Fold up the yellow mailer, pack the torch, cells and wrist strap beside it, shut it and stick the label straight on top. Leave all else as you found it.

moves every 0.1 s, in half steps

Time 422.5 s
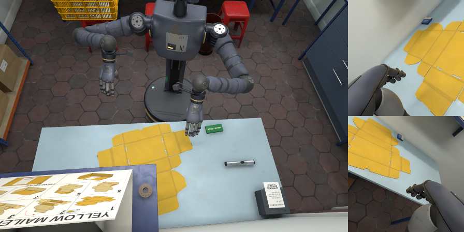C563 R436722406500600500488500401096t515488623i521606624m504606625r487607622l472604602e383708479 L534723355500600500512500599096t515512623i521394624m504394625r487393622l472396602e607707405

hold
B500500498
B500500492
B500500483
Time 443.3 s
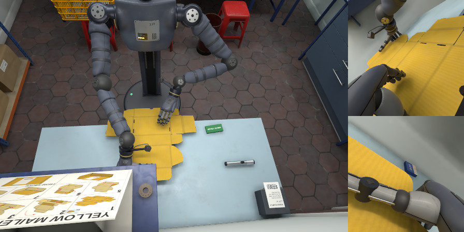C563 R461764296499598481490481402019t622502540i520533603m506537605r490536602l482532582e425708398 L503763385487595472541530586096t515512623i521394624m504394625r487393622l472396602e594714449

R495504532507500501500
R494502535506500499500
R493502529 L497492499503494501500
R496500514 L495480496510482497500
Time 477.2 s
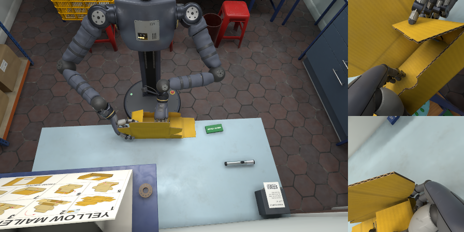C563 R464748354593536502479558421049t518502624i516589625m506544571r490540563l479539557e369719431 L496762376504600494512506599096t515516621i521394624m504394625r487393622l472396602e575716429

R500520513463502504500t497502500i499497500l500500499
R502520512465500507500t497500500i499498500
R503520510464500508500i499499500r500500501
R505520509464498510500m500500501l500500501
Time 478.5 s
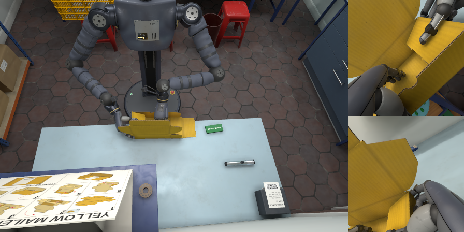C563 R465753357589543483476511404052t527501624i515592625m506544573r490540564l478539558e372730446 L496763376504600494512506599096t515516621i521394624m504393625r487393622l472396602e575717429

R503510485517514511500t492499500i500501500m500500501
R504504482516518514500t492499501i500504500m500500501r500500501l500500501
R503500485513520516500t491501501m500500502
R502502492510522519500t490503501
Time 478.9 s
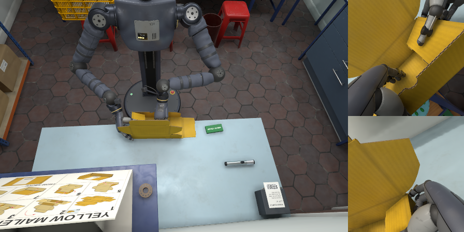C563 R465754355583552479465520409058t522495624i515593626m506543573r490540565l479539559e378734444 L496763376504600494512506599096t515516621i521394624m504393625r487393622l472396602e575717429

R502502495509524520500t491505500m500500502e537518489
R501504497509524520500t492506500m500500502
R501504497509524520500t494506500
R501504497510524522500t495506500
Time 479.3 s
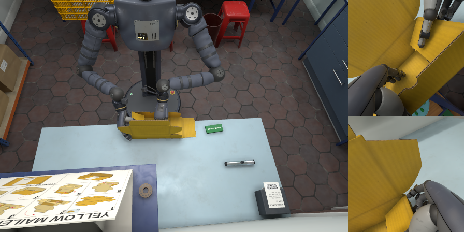C563 R464754354568567470445520419058t513497624i515594626m506544575r490540566l479539560e386737441 L496763376504600494512506599096t515516621i521394624m504393625r487393622l472396602e575717429

R502506495509524520500t497506500
R502506495505516513500t498506500
R503504496t499505501 Lt501500500
Rt500505501m500499500
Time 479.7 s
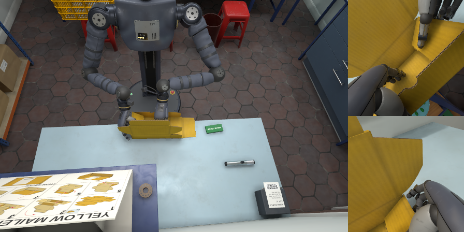C563 R463755354558574466434518427056t512499624i515594626m506544575r490540566l479539560e393739438 L496763376504600494512506599096t515516621i521394624m504393625r487393622l472396602e575717429

Lm501515503
Rt501503501i500497500m500499499
R502504499504502507500t502501500i501496500
R500504504508504514500t502500500 Lt500499500
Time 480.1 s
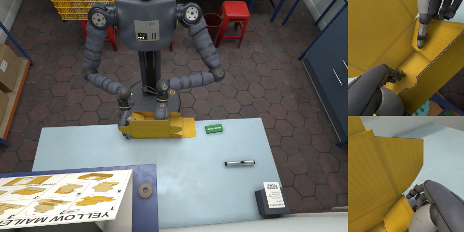C563 R463755355555577467433517428054t515499624i515591626m506544575r490540566l479539560e393739438 L496762376504600494512506599096t515516620i521394624m504394625r487393622l472396602e575717429

R501504506508506516500t500499500i500496500 Lt499499500
R500504504510506515500t499499500i500496500
R500506504511506517500i500496500
R501506506509506518500i500496500
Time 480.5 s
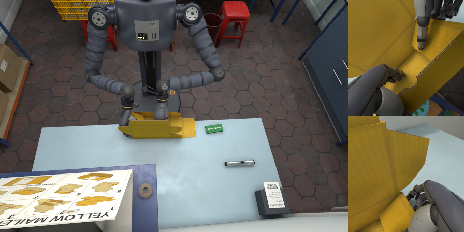C563 R462756356544585471428514432053t518498624i515587626m506544575r490540566l479539560e398738434 L496763376504600494512506599096t515516620i521394624m504393625r487393622l472396602e575717429

R500504504508504516500i500496500
R498504505508502511500i500496500
R500506504507502510500i500496500
R499506503505500509500i500495500
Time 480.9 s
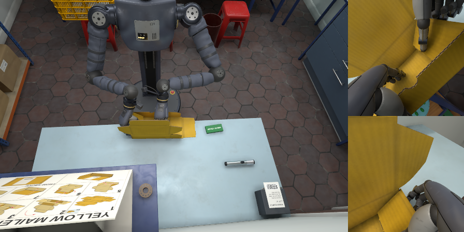C563 R462756358537589475426512434051t518497624i515582626m506544574r490540566l479539560e401738431 L496763376504600494512506599096t515516620i521394624m504393625r487393622l472396602e575717429

R499504503504498507500i500496500
R499504503504500507500i500495500
R498504501504500507500i500495500e500494491
R498504501504498507500i500495500
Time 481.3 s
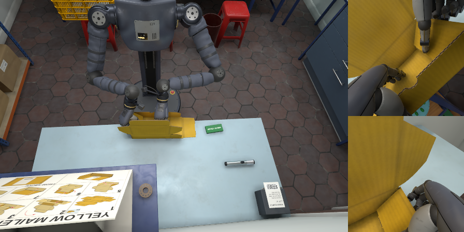C563 R461756359532592478426510434047t519497624i515575626m506543574r490540566l479539560e402737430 L496762376504600494512506599096t515516620i521394624m504394625r487393622l472396602e575717429

R499506503504498507500i500494500
R499504503503500505500i500494500
R498504501503500505500i499494500
R498504501504498507500i499494500
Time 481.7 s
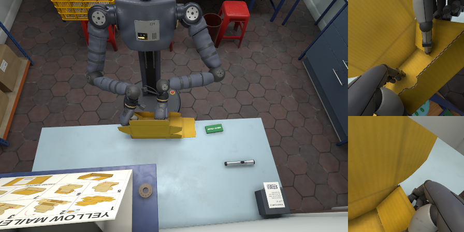C563 R461757360529594480425509434044t519497624i515569626m506543574r490540566l479539560e402737429 L496762376504600494512506599096t515516620i521394624m504394625r487393622l472396602e575717429

R499504503504498507500i500494500
R497504504504500507500i501493500
R498504501504498507500t497508501i501492498
R500504500503498505500t498522501i503482494m500500498r500500498l500500498
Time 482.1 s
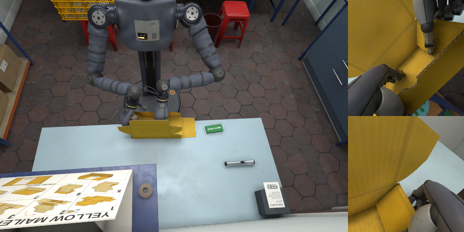C563 R460757361524596483426506434039t518499625i515563626m506543574r490540566l479539560e403736427 L496762376504600494512506599096t515516620i521394624m504394625r487393622l472396602e575717429

R501504502505498504500t499535498i505472487m500500497r500500497 Lm500515502
R502500499506498503500t500534497i506471486m500500497l501500497
R505498497507498501500t500526495i506469485m500500497r500500497
R505498497509500500500t500527493i507465484m500500497r500500497l501501498 Lt501500500
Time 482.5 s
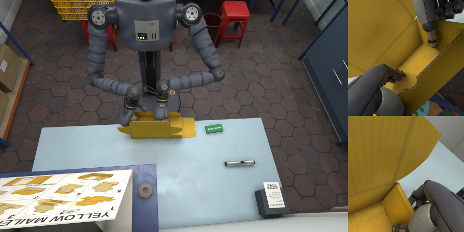C563 R459758362521597487425508434018t519517625i516556624m506543570r490540562l479539556e404736426 L496763376504600494513506599096t514516620i521394624m503394625r487393622l472396602e575717429

R506498499509500500500t499528492i507464483m500500497l500500498
R508498498508498498500i507464482m500500497r500500497l500500498
R508500498508496498500t497524493m500500497l500500498 Lm502514502
R511500499509496500500i507466481m500500497r500501497l500501498 Lm502514503
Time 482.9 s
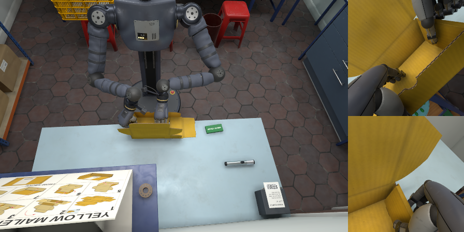C563 R458757361521598493425512435011t519522624i516553626m506543566r491540559l479540554e405735425 L496763376504600494513506599096t515517620i521394624m503394625r487393622l472396602e575716429

R512500501509498500500t498521494i508466480m500500497l500501498
R513498500508498498500
R512498498508498498500i507466480m500501498r499501499l500501498
R512498498508498498500 Lm502513503
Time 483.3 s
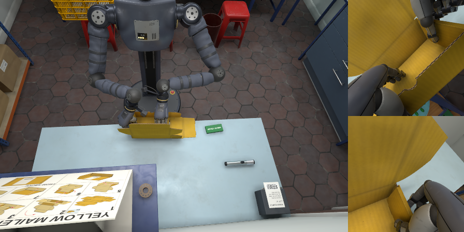C563 R458757361520598499425515436009t519524623i517552625m506544563r490542557l478541551e407734423 L496762376504600494512506599096t515517620i521394624m503395625r487393622l472396602e575717429

R512496498510498497500i507467480m500502499r499501499
R512496498508498498500i507468481r500501499
R512496498505496497500t500518495
Ri507468480 Lm502512502
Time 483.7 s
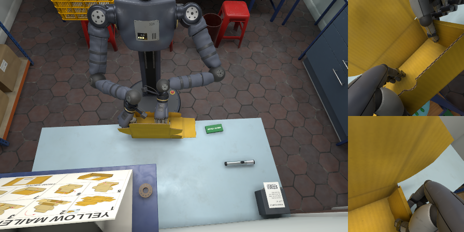C563 R459757362520598504425518437009t519525623i517551625m506545562r490542556l478542551e408734422 L496762376504600493512506599096t515517620i521394624m503395625r487393622l472396602e575717429

R512496498r500501500
hold
Lm503511503
Ri507468481
Rt500518495
Lm503510503
Lm503510502
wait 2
R513498500487498498500
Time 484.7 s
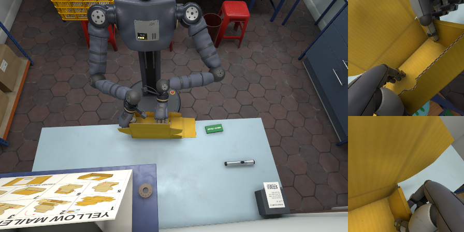C563 R458757362520598503425517436008t519525623i517551625m506545562r490543556l478542551e408733422 L496762376505600494512506599096t515517620i521394624m504395625r487393622l472396602e575717429

R513502502476498497500 Lm503509503
R511504503473498496500t500517495i507470482e476510522
R513504502475498495500i507468480
R512504501487498498500
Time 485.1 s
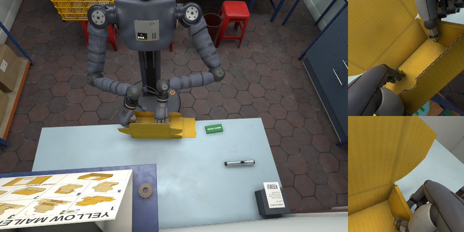C563 R458757362521597485425506434007t522526623i517551625m506546562r490543556l478542551e403735426 L496762376505600494512506599096t515517620i521394624m504394626r487393622l472396602e575717429

R512502498504496498500i507470481
R514500497510496497500i507469481
R514498497510498497500i506471482 Lm502509502
R514498497511498499500t497516495i506471483
